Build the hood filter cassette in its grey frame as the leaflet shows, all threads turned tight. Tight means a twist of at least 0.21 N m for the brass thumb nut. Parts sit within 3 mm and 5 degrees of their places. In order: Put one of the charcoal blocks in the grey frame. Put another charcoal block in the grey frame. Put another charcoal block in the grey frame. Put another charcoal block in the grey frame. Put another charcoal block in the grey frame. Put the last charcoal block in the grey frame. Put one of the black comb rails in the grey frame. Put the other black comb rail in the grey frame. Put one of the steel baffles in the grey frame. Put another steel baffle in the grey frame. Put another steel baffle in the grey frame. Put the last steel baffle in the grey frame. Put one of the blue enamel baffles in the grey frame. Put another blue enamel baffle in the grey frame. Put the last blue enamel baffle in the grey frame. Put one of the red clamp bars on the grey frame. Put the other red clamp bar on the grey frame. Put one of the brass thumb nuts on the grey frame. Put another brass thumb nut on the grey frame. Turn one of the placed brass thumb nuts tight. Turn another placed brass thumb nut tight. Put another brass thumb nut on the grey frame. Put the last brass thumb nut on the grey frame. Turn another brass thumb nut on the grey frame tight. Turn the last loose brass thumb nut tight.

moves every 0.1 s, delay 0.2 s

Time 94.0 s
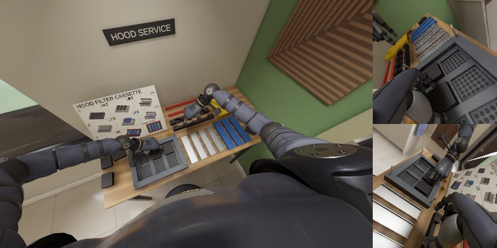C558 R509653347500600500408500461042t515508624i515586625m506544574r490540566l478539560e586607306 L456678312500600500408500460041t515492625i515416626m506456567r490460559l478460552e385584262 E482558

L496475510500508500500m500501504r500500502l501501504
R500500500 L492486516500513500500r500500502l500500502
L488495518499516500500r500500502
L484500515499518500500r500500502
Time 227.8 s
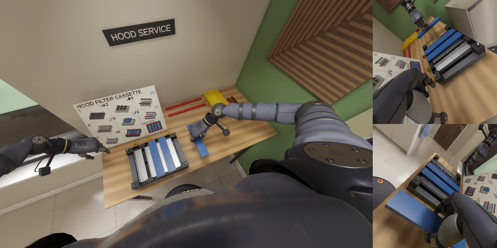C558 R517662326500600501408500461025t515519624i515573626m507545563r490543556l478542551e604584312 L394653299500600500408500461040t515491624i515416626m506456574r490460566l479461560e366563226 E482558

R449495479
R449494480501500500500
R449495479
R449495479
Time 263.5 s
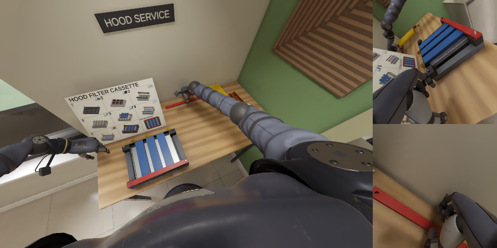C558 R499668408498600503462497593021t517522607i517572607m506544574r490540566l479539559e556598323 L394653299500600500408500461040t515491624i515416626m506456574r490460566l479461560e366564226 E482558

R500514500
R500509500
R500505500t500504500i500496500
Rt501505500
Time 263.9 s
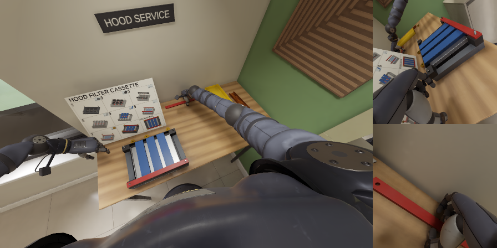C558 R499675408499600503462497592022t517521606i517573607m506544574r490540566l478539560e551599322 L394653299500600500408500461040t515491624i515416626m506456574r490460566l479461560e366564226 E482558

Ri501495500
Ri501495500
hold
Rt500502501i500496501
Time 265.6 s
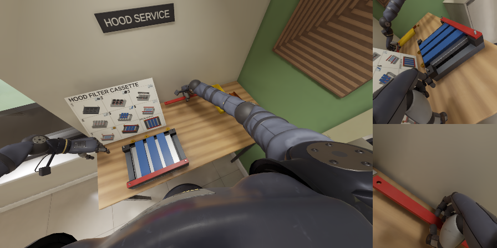C558 R500661405499600504462496592009t518529607i518562609m506544569r490540561l480539555e561598323 L394653299500600500408500461040t515491624i515416626m506456574r490460566l479461560e366564226 E482558

R513483457500500499500
R508487455m500500497l500501498
R500489456m500500497r499501498
R490492458499500499500
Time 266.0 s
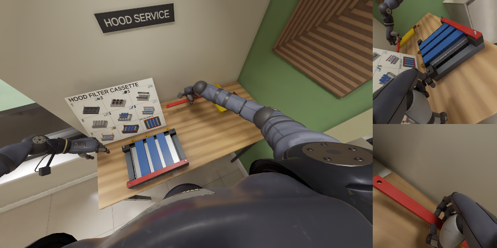C558 R505653391500600505461496592009t518529607i518562609m506544566r491540558l479539553e579599317 L394653299500600500408500461040t515491624i515416626m506456574r490460566l479461560e366564226 E482558

R480495461e499506495
R470497462m500501499r500502499l500501499e487509498
R464498464500500499500e478513499
R461500465e472514499
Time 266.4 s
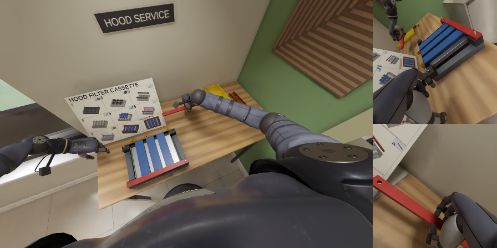C558 R502649372501600504461496592009t518529607i518562609m506544563r490541557l479540552e584601313 L393653299500600500408500461040t515491624i515416626m506456574r490460566l479461560e366564226 E482558

R460500465500499499500
R460499465
R460500465500500499500
R459500465
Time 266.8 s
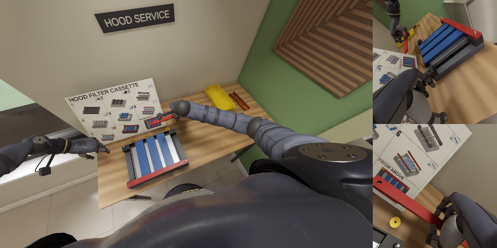C558 R483649355502600505461496592009t518529607i518562609m506545563r490543556l478541551e573607312 L394653299500600500408500461040t515491624i515416626m506456574r490460566l479461560e366564226 E482558

R459499465e461509495
R460499465500499499500e461506494
R462500466e461506491
R466501470e465505490
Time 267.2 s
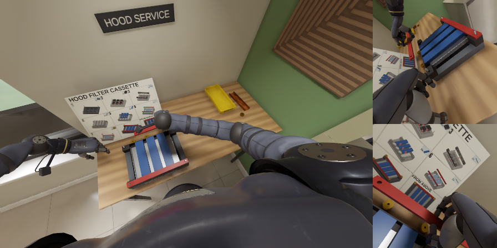C558 R465649339503600505461497592009t518529607i518562609m506545563r490543556l478541551e556613309 L394653299500600500408500461040t515491624i515416626m506456574r490460566l479461560e366564226 E482558

R473503476501500500500e471503491
R483505485
R491507492500500500500
R497507497
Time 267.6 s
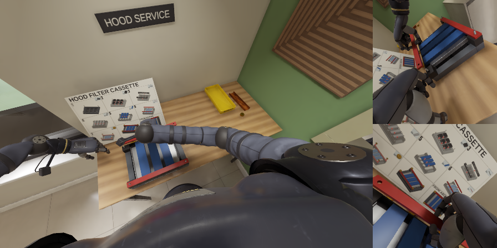C558 R453650328504600506460496592009t518529607i518562609m506545563r490543556l478541551e541615305 L394653299500600500408500461040t515491624i515416626m506456574r490460566l479461560e366564226 E482558

R500505499
hold
hold
hold
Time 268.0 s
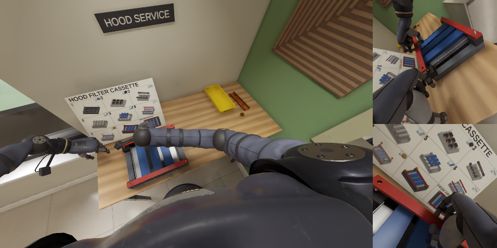C558 R450653326504600506461496592009t518529607i518562609m506545563r490543556l478541551e539615303 L394653299500600500408500461040t515491624i515416626m506456574r490460566l479461560e366564226 E482558

R500501500499499499500
R501502500498499499500
R501501500
R502501500
R501501500
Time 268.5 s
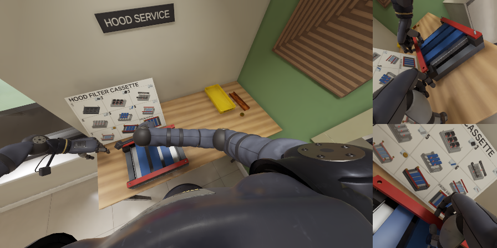C558 R450653326505600505460498591009t518529607i518562609m506545563r490543556l478541551e539615304 L394653299500600500408500461040t515491624i515416626m506456574r490460566l479461560e366564226 E482558

R499501500
hold
R499500499
Rt499503497l500501500
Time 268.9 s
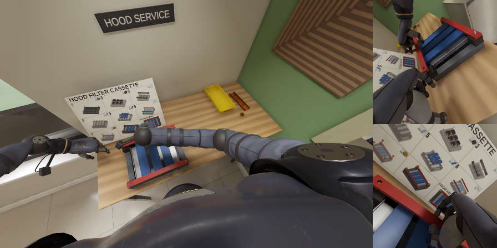C558 R450654326505600504460498591009t518529607i518562609m506545563r490543556l478541551e539616304 L394653299500600500408500461040t515491624i515416626m506456574r490460566l479461560e366564226 E482558

R500500498
R501500499
R502500499
R502500501
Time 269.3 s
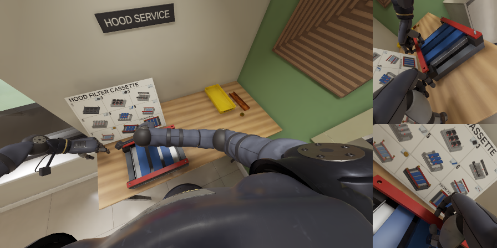C558 R450654325505600504460498592009t517530607i518562609m506545563r490543556l478542551e539616303 L394653299500600500408500461040t515491624i515416626m506456574r490460566l479461560e366564226 E482558

hold
R500501501
R499501500
hold
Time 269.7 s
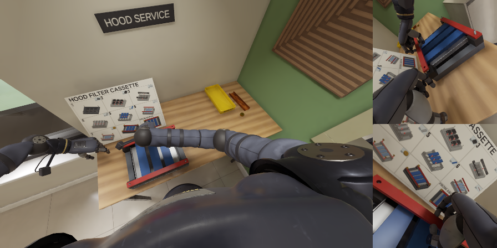C558 R451654325505600504460498591009t517530607i518562609m506545563r490543556l478542551e539616303 L394653299500600500408500461040t515491624i515416626m506456574r490460566l479461560e366564226 E482558

hold
hold
R500497499501500499500
R501494498502500498500
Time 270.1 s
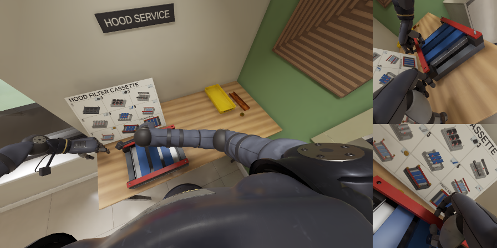C558 R450655326505600504460498591009t517530607i518562609m506545563r490543556l478542551e539616303 L394653299500600500408500461040t515491624i515416626m506456574r490460566l479461560e366564226 E482558

R500493499502500499500
R500495499
R500497499
hold
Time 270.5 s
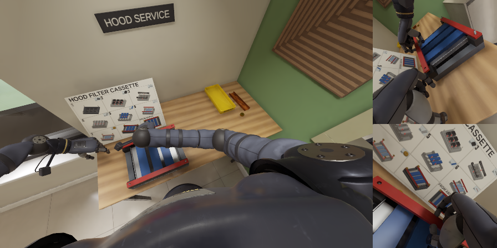C558 R451653325507600506460497592009t517530607i518562609m506545563r490543556l478542551e538615303 L394653299500600500408500461040t515491624i515416626m506456574r490460566l479461560e366564226 E482558

hold
R501500501499500502500
R501501501499500504500
R501502501
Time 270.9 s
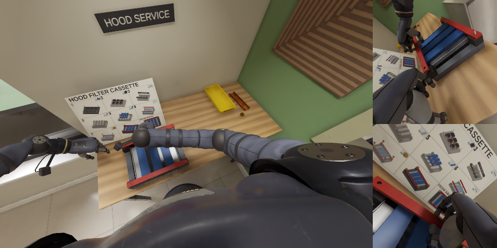C558 R450652325506600506460497592009t517530607i518562609m506545563r490543556l478542551e538615303 L394653299500600500408500461040t515491624i515416626m506456574r490460566l479461560e366564226 E482558

R501502502
R500501502
R499500500
R498500499
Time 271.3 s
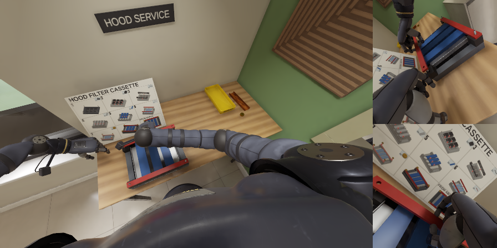C558 R450653326503600505460496592009t517530607i518562609m506545563r490543556l478542551e540616303 L394653299500600500408500461040t515491624i515416626m506456574r490460566l479461560e366564226 E482558

R499500498
R501500497
R502500498
R502500500
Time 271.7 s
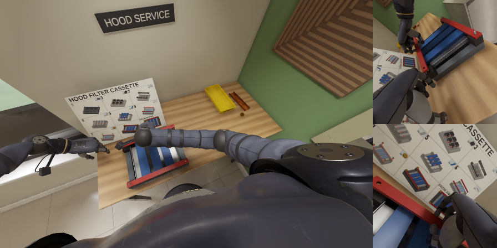C558 R450654326503600505460496592009t517530607i518562609m506545563r490543556l478542551e539616303 L394653299500600500408500461040t515491624i515416626m506456574r490460566l479461560e366564226 E482558

R502500501
R501500502
R500500502
R499500501
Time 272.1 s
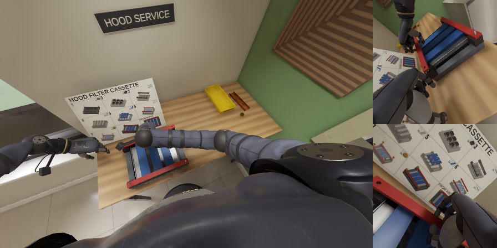C558 R451654325503600505460496592009t517530607i518562609m506545563r490543556l478542551e540616303 L394653299500600500408500461040t515491624i515416626m506456574r490460566l479461560e366564226 E482558

R499501499
hold
hold
hold
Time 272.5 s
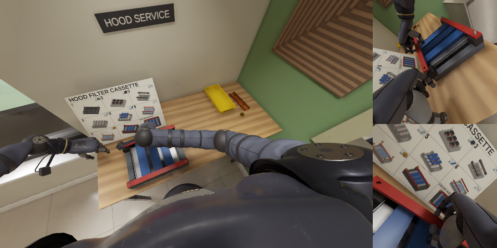C558 R450654326503600505460496592009t517530607i518562609m506545563r490543556l478542551e540616303 L394653299500600500408500461040t515491624i515416626m506456574r490460566l479461560e366564226 E482558

R501502499499501501500
R501504498499502501500
R501504499499501501500
R500502500499500502500
